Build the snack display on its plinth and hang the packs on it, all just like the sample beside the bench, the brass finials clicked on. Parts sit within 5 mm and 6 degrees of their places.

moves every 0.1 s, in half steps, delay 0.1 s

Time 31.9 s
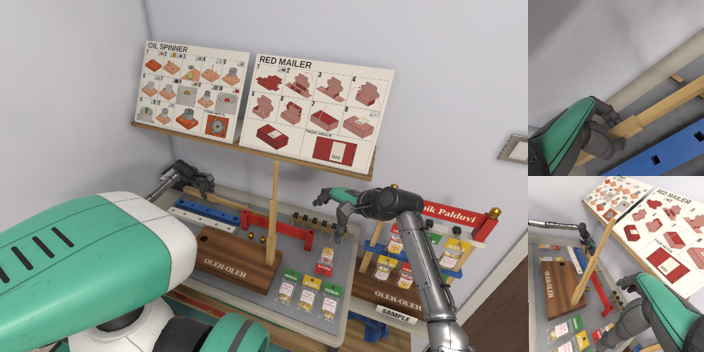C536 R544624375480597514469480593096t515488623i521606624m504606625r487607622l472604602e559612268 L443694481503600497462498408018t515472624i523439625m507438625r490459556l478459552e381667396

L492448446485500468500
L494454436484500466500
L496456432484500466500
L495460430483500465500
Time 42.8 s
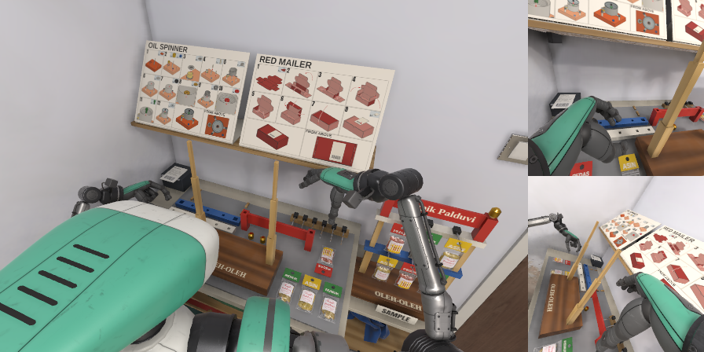C536 R536613379475594522449468579096t515488623i521606624m504606625r487607622l472604602e580638297 L416662430573568494475518405036t515479625i524427626m507428625r490459566l479461559e356685345

L531516526496504501500
L544524538494506502500e517488535
L556532546494506505500e520482544
L568540550495506510500e525478550
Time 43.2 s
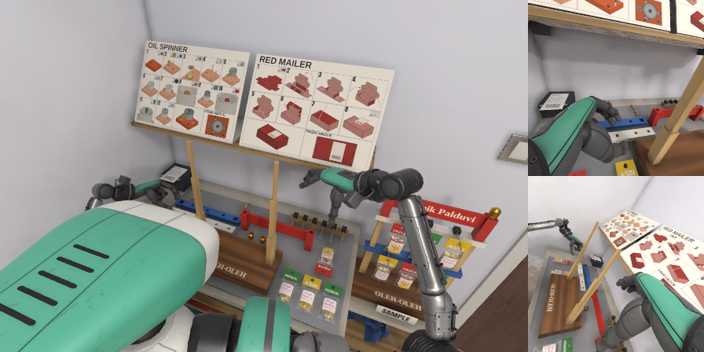C536 R536613379475594522449468579096t515488623i521606624m504606625r487607622l472604602e580638297 L424667437571569489471515405036t515479625i524427626m507428625r490459566l479461559e359684350

L576548553496508514500e530472556
L576552553497508518500e533464559
L570556553500506524500e534458558
L559556552501504528500e533454553
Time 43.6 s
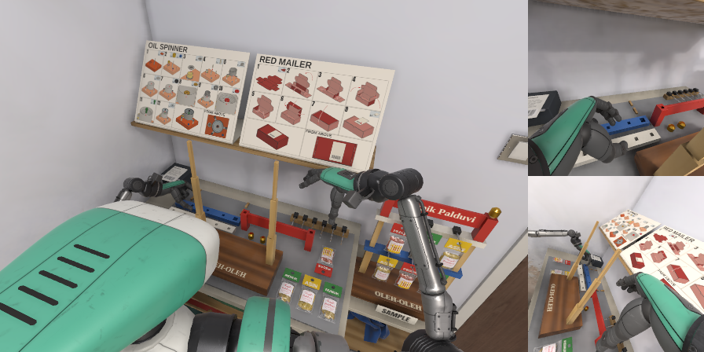C536 R537613379475594522449468579096t515488623i521606624m504606625r487607622l472604602e580637297 L439678448562576482464508407036t515479625i524427626m507428625r490459566l479461559e365677362

L545554551504502531500e532452549
L525548550506500532500e528452542
L511538546508498530500e523454536
L499528541508498527500e518460527
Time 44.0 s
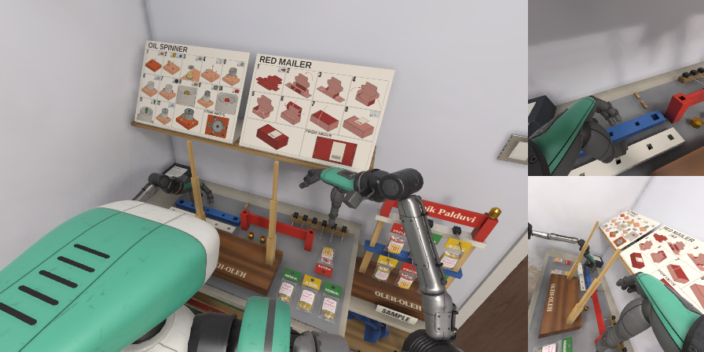C536 R537613379475594522449468579096t515488623i521606624m504606625r487607622l472604602e580638297 L447689459543589483461501408036t515479625i524427626m507428625r490459566l479461559e372667373

L492520533508498522500e514468519
L491510524506498516500e509478511
L495504512505498509500e505488506
hold
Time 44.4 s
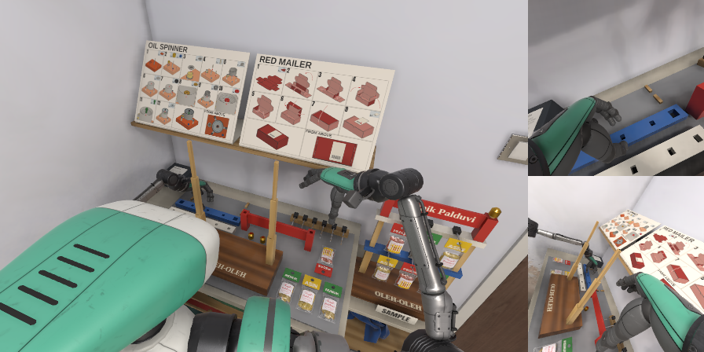C536 R537613379475594522449468579096t515488623i521606624m504606625r487607622l472604602e580637297 L445693465530595488462500408036t515479625i524427626m507428625r490459566l479461559e376660378

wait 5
L499498498
hold
L499500498
hold
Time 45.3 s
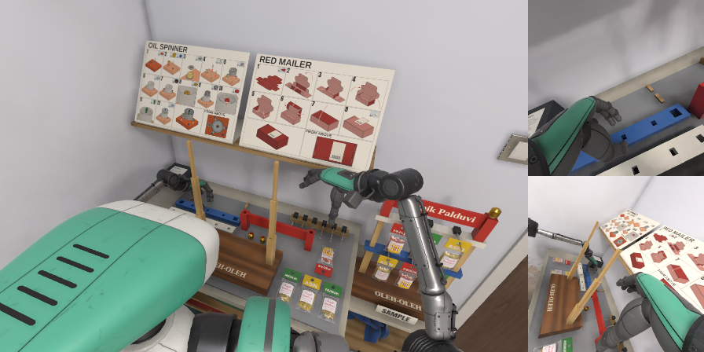C536 R536613379475594522449468579096t515488623i521606624m504606625r487607622l472604602e580638297 L445693465529595489462501407036t515479625i524427626m507428625r490459566l479461559e376660378

hold
L500506500t500501500m500499500
L501512502498500501500t500505500i500495500m500495500
L503516503
L503516503
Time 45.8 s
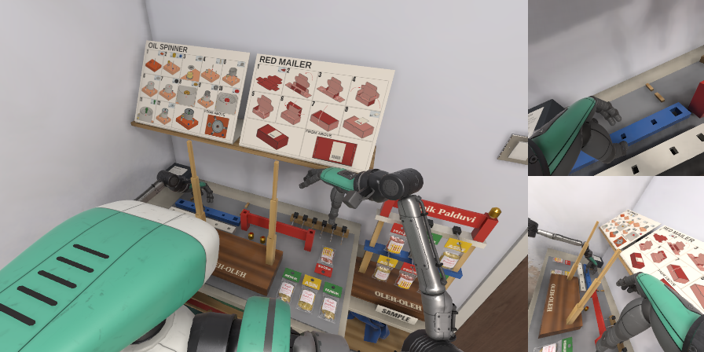C536 R536613379475594522449468579096t515488623i521606624m504606625r487607622l472604602e580638297 L445695465529595488462500407039t515480625i524426626m507426625r490459566l479461559e376660378

L501516502
L501516502
L501518502
L502520499
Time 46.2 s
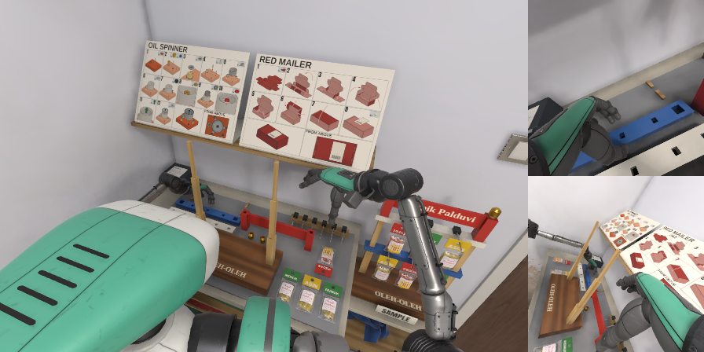C536 R537613379475594522449468579096t515488623i521606624m504606625r487607622l472604602e580638297 L445699466528595488462500407046t515483625i524423626m507423625r490459566l479461559e378661378

L502520499
L500520500
hold
L499504498
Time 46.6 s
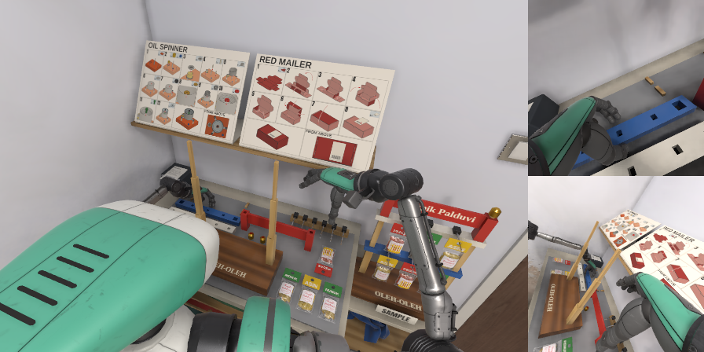C536 R537613379475594522449468579096t515488623i521606624m504606625r487607622l472604602e580638297 L446703466529595488462500407046t515483625i524423626m507423625r490459566l479461559e378663377

hold
Lt500493500i500506500m500505500
hold
Li500506500m500505500
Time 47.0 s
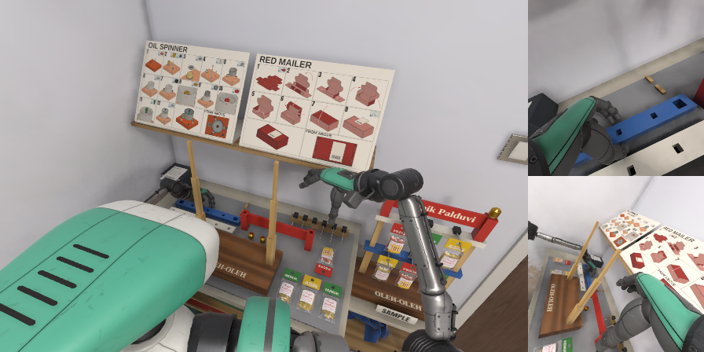C536 R537613379475594522449468579096t515488623i521606624m504606625r487607622l472604602e580638297 L445704466529595488462500407040t515480625i524425626m507425625r490459566l479461559e378663377

Lt500500499i500507500m500505500
Lt500501500i500507500m500505500
Li500504500m500505500
Li500500499m500505500
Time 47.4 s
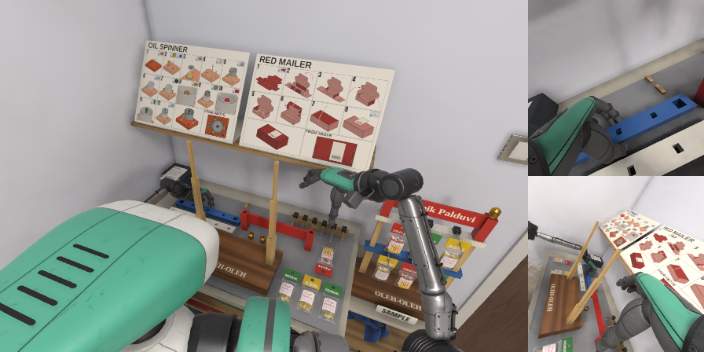C536 R537613379475594522449468579096t515488623i521606624m504606625r487607622l472604602e580638297 L445704466529595488462500407033t515479624i524432626m507431625r490459566l479461559e378663377

Lm500505500
Lt500493499i499506499m500502499
L500500500t501483496i499511498m499506497r500500497l500499498
Lt502473493i498514497m499510496l501500497
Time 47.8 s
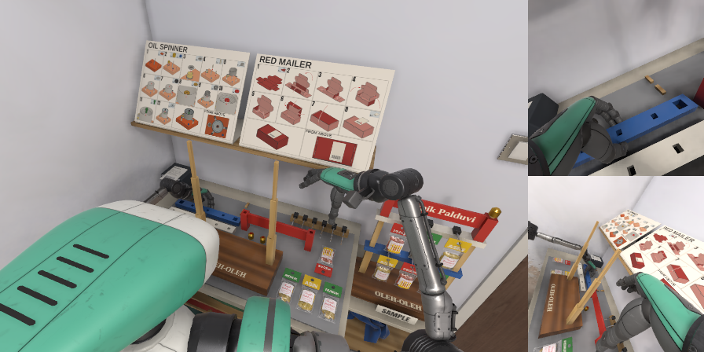C536 R536613379475594522449468579096t515488623i521606624m504606625r487607622l472604602e580638297 L445704466529595488462500407031t515480625i524434625m507434626r490459566l479461559e378663377

Lt502472492i498514496m499511495r500500497l501500497
Lm500512495r500500497l501499498
L497500497i498515495r500500497l501500498
Lt503473492r500500497l500500498
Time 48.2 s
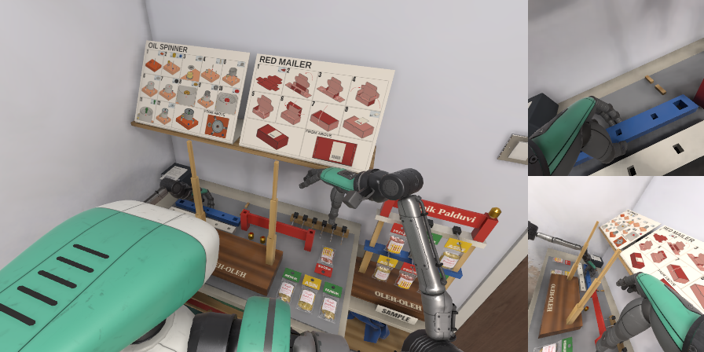C536 R537613379475594522449468579096t515488623i521606624m504606625r487607622l472604602e580638297 L445704466529595488462500407028t515478624i524435626m507434625r490459562l479460556e378663377

L499500496r500500497l500500498
hold
Lr500499497l500499498
hold
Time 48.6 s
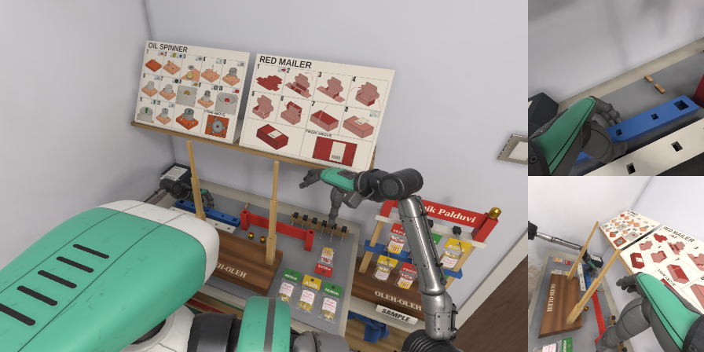C536 R536613379475594522449468579096t515488623i521606624m504606625r487607622l472604602e580638297 L445704465529595488462500407028t515478624i524435625m507434625r490459559l479460553e377663377

hold
L500478500r499499498l500499499
L497452500
L485424495
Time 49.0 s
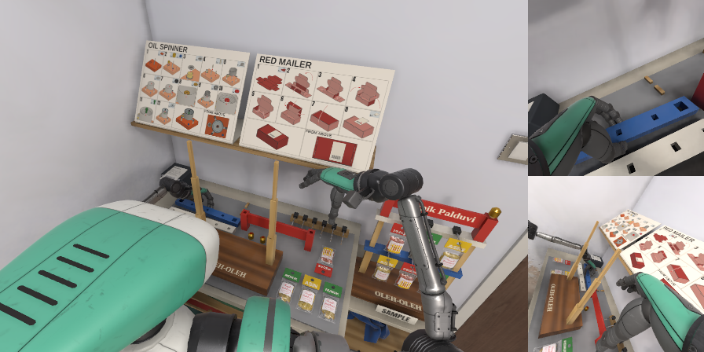C536 R536613379475594522449468579096t515488623i521606624m504606625r487607622l472604602e580638297 L445701465529595488462500407028t515478624i524435625m507434625r490458557l478459552e377663377

L471410488498502501500
L459402483500502503500
L453402480500502503500e459462499
L452404478500502503500e460460497
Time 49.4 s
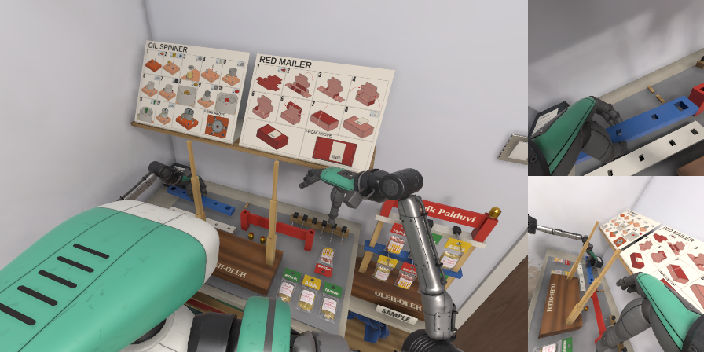C536 R537613379475594522449468579096t515488623i521606624m504606625r487607622l472604602e580638297 L438682463527596488461499408028t515478624i524435625m507434625r490458556l478459551e372657377

L454402481500500503500
L457398482500500503500
L462396480
L467394481498502501500
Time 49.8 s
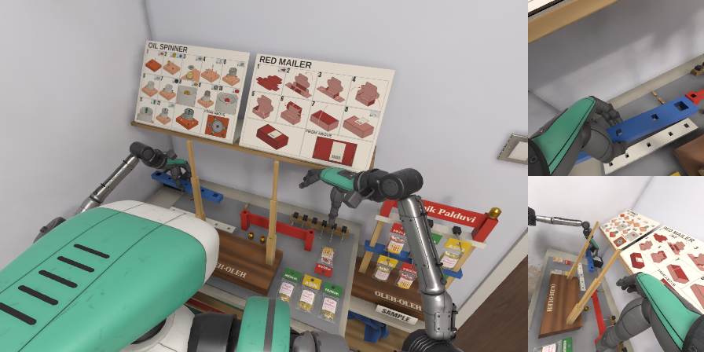C536 R536613379475594522449468579096t515488623i521606624m504606625r487607622l472604602e580637297 L428661459525596488461499408028t515478624i524435625m507434625r490458556l478459551e365649377

L476394481
L484392482t504473492r500499500
L493392480501500502500
L504392478e516440510
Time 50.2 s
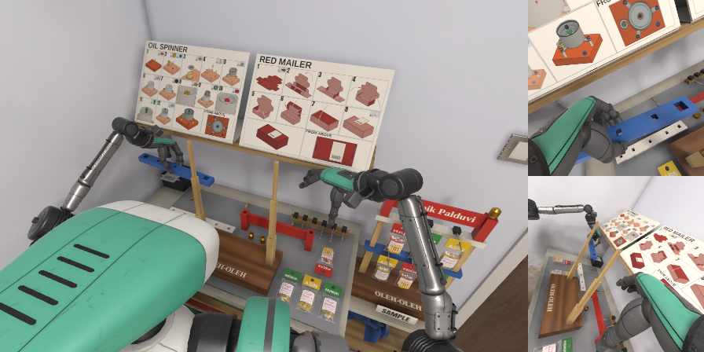C536 R536613379475594522449468579096t515488623i521606624m504606625r487607622l472604602e580638297 L424638455525596488460498408028t515478624i524435625m507434625r490458556l478459551e364639378

L516394476500500500500e524438509
L529398475e533442508
L539402471500500497500e536440508
L550408467
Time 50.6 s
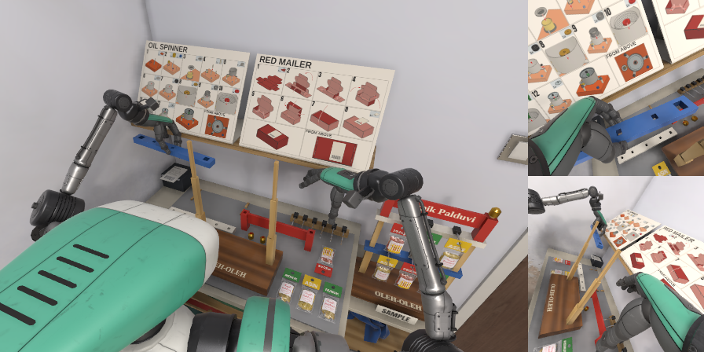C536 R536613379475594522449468579096t515488623i521606624m504606625r487607622l472604602e580637297 L428615449525596488460499408028t515478624i524435625m507434625r490457556l478459551e370626380

L559414464500498497500
L565420459
L570428455500500497500
L573436452500500497500
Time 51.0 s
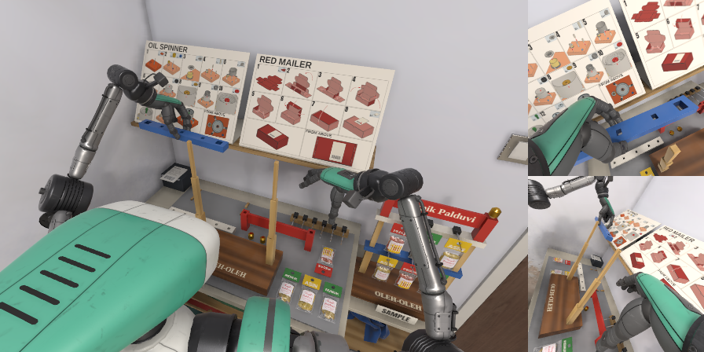C536 R537613379475594522449468579096t515488623i521606624m504606625r487607622l472604602e580637297 L441597441527596488461500408028t515478624i524435625m507434625r490457556l478459551e379614381

L574442448
L578450443500498497500
L579456439
L578464434e540466489
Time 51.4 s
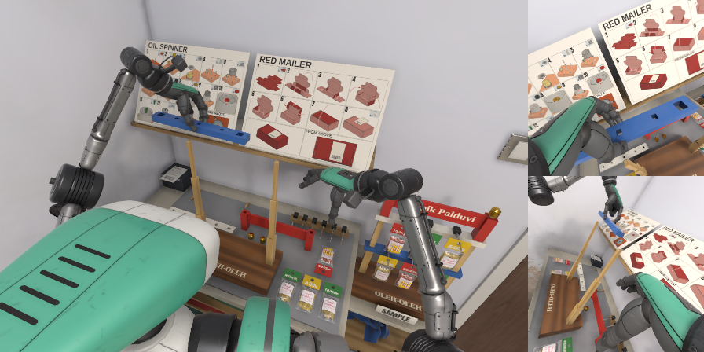C536 R537613379475594522449468579096t515488623i521606624m504606625r487607622l472604602e580637297 L458585429528595488462500408028t515478624i524435625m507434625r490457556l478459551e390605380

L577472430e524462482
L574490427e508466482
L565510432e494474484
L543528452e489494496
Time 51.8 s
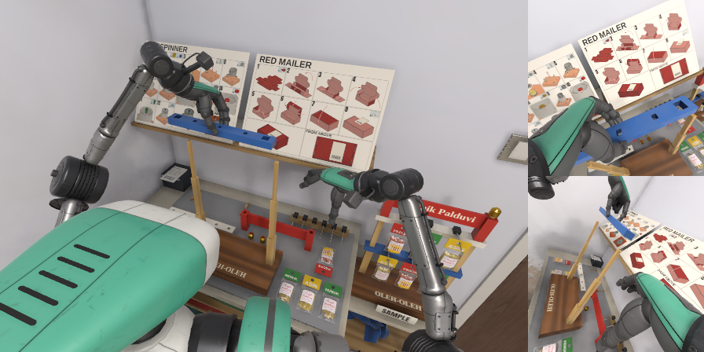C536 R537613379475594522449468579096t515488623i521606624m504606625r487607622l472604602e580638297 L474582414528595489462500408028t515478624i524435625m507434625r490457556l478459551e396598377

L519536476t504473492m499511496e485514508
L505526493
hold
hold
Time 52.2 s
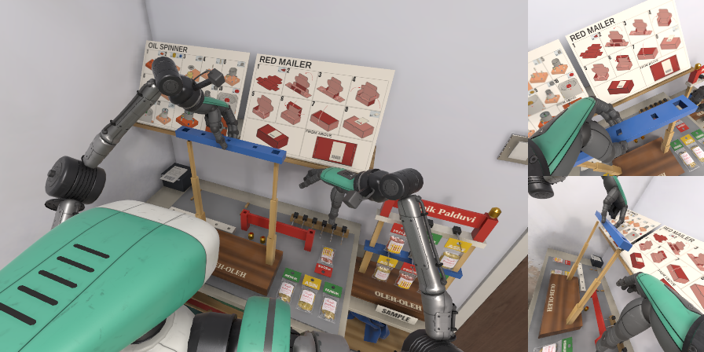C536 R536613379475594522449468579096t515488623i521606624m504606625r487607622l472604602e580638297 L479588409529595488462500407028t515478624i524435625m507434625r490457556l478459551e393598377

hold
L504500502497500500500
L505502506496498498500
L504508505
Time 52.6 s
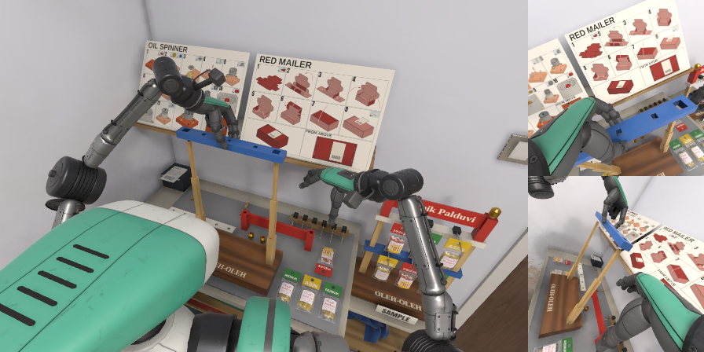C536 R537613379475594522449468579096t515488623i521606624m504606625r487607622l472604602e580638297 L479588409529595487462499407028t516478624i524435625m507434625r490457556l478459551e394598377

L501514502
L499518498
L499522498
L500532500
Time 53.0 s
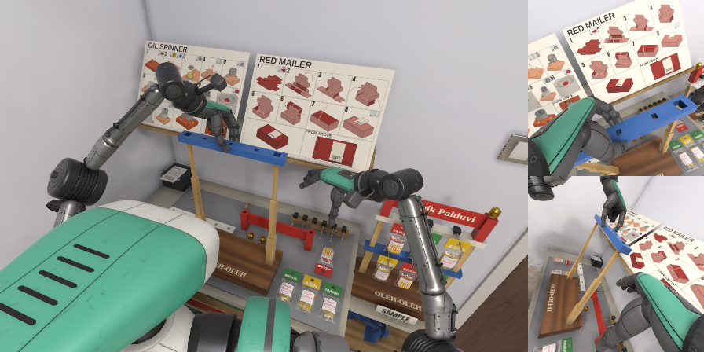C536 R537613379475594522449468579096t515488623i521606624m504606625r487607622l472604602e580638297 L480591410529595487463499407028t516478624i524435625m507434625r490457556l478459551e393600378

L500544500
L498562501
L498576501
L499582498e468546512
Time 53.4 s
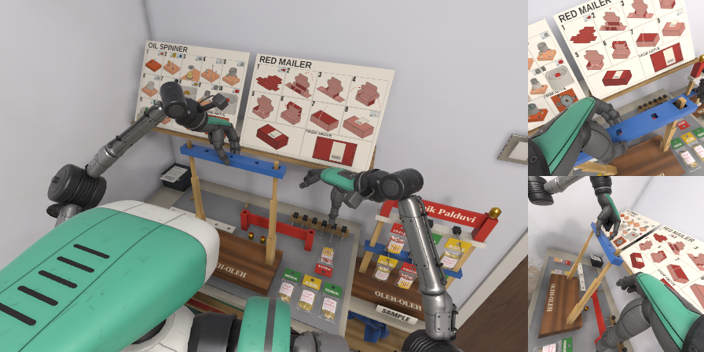C536 R537613379475594522449468579096t515488623i521606624m504606625r487607622l472604602e580638297 L480603410529595487463499407028t516478624i524435625m507434625r490457556l478459551e389607380

L499580498e473540508
L500566500e476536505
L502546499e484524503
L500524500
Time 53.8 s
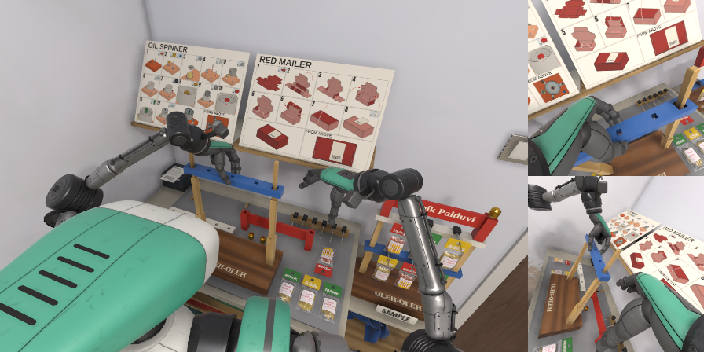C536 R536613379475594522449468579096t515488623i521606624m504606625r487607622l472604602e580638297 L480618410530595487463499407028t516478624i524435625m507434625r490457556l478459551e383616382

hold
hold
hold
L499500498500502500500
hold
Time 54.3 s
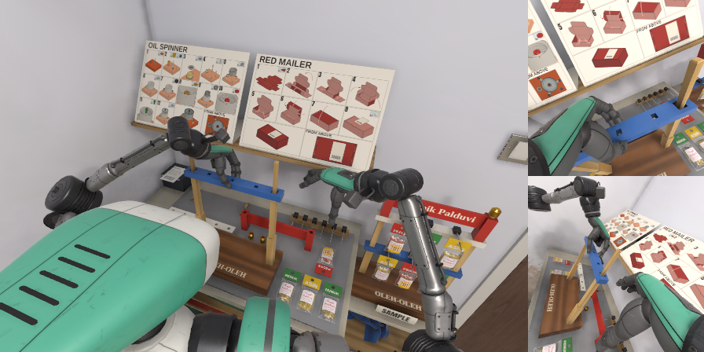C536 R537613379475594522449468579096t515488623i521606624m504606625r487607622l472604602e580637297 L480620410529595487463499407028t516478624i524435625m507434625r490457556l478459551e382617383

L500502500
L500504500
L499506498
L499508498
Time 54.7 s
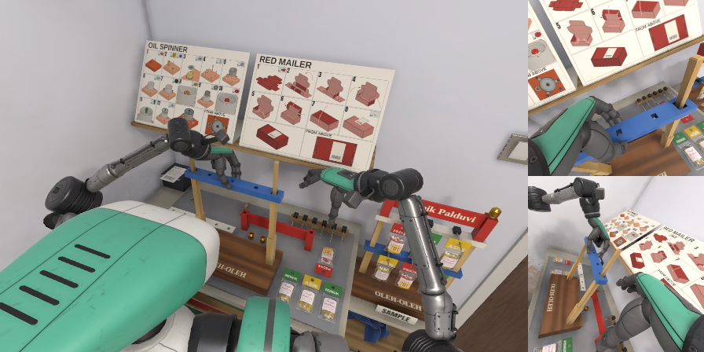C536 R537613379475594522449468579096t515488623i521606624m504606625r487607622l472604602e580638297 L480621410529595487462499407028t516478624i524435625m507434625r490457556l478459551e382618383

L499508498
L500506500
L500502500
hold
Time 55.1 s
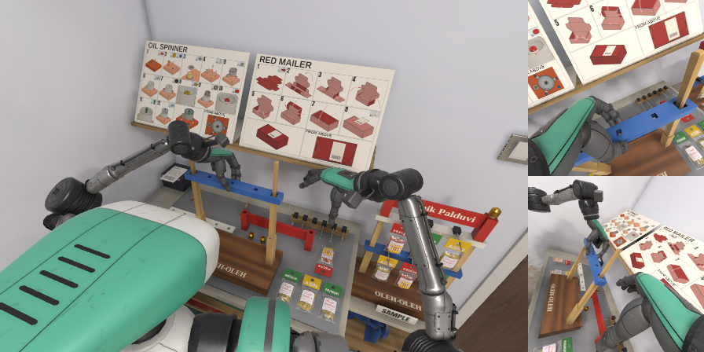C536 R536613379475594522449468579096t515488623i521606624m504606625r487607622l472604602e580638297 L480623410529595487462499407028t516478624i524435625m507434625r490457556l478459551e381619383

hold
L499518498
L499540498
L500558500
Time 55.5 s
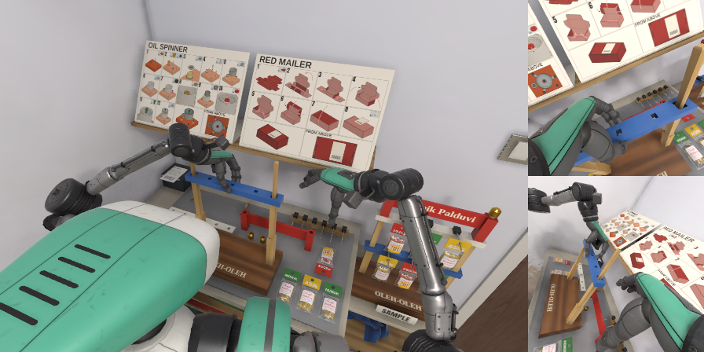C536 R537613379475594522449468579096t515488623i521606624m504606625r487607622l472604602e580638297 L480626410529595487462499407028t516478625i524435625m507434625r490457556l478459551e381620383

L500568500i497516495m499510497
L500574500
L500574500
L499574498e483530496
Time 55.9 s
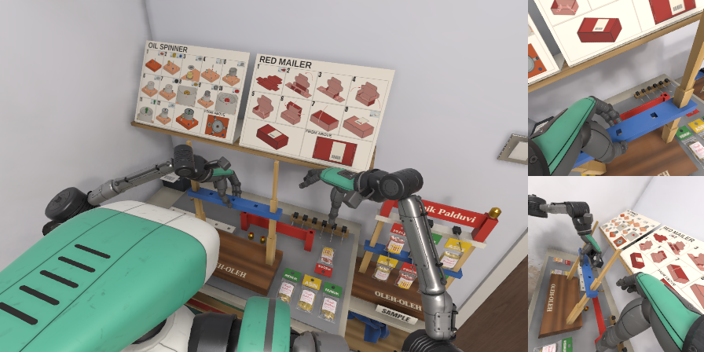C536 R537613379475594522449468579096t515488623i521606624m504606625r487607622l472604602e580638297 L480641410529595487462499407028t516478624i523435626m506434626r490457556l478459551e378628383

L499572498
L500564497
L499554498
L499540498
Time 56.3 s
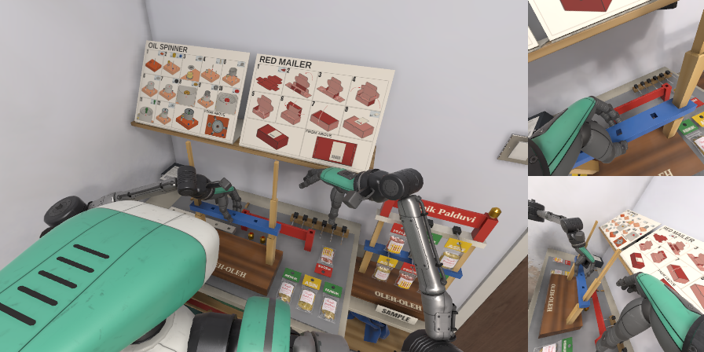C536 R536613379475594522449468579096t515488623i521606624m504606625r487607622l472604602e580638297 L480656409529595487462499407028t516478624i523435626m506434626r490457556l478459551e374635382

L499526498
L500512497
Lt502473492
hold
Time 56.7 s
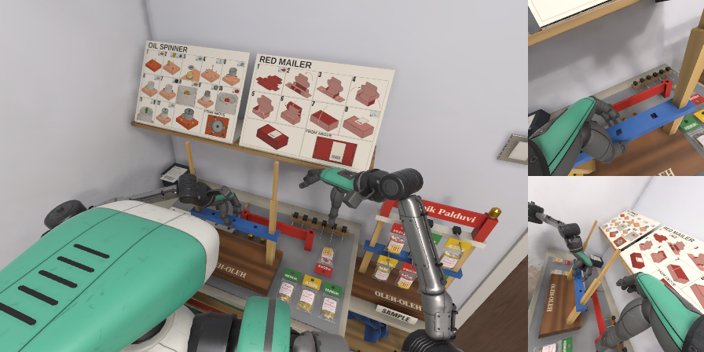C536 R536613379475594522449468579096t515488623i521606624m504606625r487607622l472604602e580638297 L480661409530595487462499407028t516478624i523435626m506434626r490457556l478459551e373638382

hold
hold
L500502500t502481495i499512496m500507497
Lt500494499i500503499m500502499
Lt500501500i500499500m500499500
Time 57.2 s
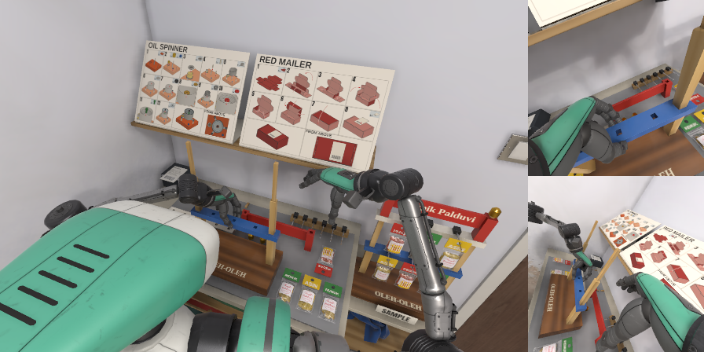C536 R536613379475594522449468579096t515488623i521606624m504606625r487607622l472604602e580638297 L480661409529595487462499407029t515478624i524435626m506434625r490457556l478459551e373638382

Lt500501500i499498500m500499500
L500500500t500501500i499498500m500498500
Lt500502500i500498500m500498500
Lt500505500i500493500m500492500r500501502l500501502
Lt500504500i500493500
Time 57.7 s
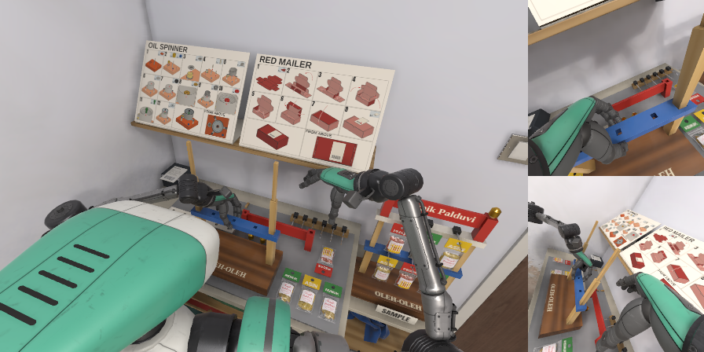C536 R537613379475594522449468579096t515488623i521606624m504606625r487607622l472604602e580638297 L480661409529595487462499407034t515480625i523432626m506431626r490457556l478459551e373638382

Lt500501500i500495500m500495500r500502506l501502505
Lt500498500r500500504l501501503
Lr500501503
Lt500498500r500500502l500500502
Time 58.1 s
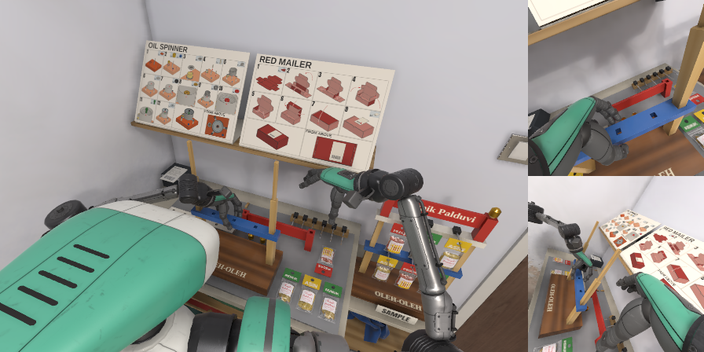C536 R537613379475594522449468579096t515488623i521606624m504606625r487607622l472604602e580638297 L480661409529595487462499407043t515483625i523425626m506425626r490459561l479461556e373638382

Lr500500502
Lr500500502
Lr500500502l500500502
hold
Lr500500502
Lr500501501l501500501
Ri499500500m500491500r500498500
Ri497500500m500470494r500475500l501490505
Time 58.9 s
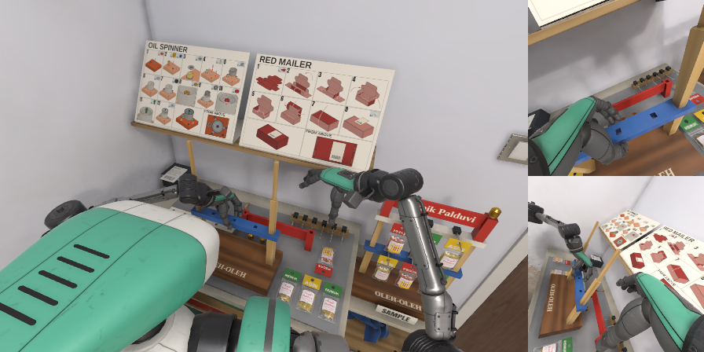C536 R537613379475594522449468579096t515488623i521606624m504606625r487607622l472604602e580638297 L480661409529595487462499407041t515481625i523425626m506425626r490460566l479461559e373638382

Ri495500500m501447474r501445484l504460505
Ri495500500m502449453r502441459l507438483
Rm502470457r502462446l506448457
Rr502487462l503476456
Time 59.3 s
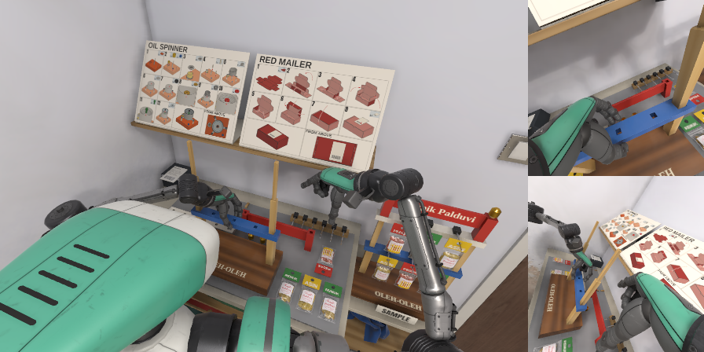C536 R537613379475594522449468579073t515488623i516605624m505547590r489545594l477550598e580638297 L480661409529595487462499407041t515481625i523425626m506425626r490460566l479461560e373638382

Rl500497473
Rr500500496l500500493
Rm500500499l501500498
R503500500t500503501i500492502l501501498 L497496500t500501500i500498500m500499500
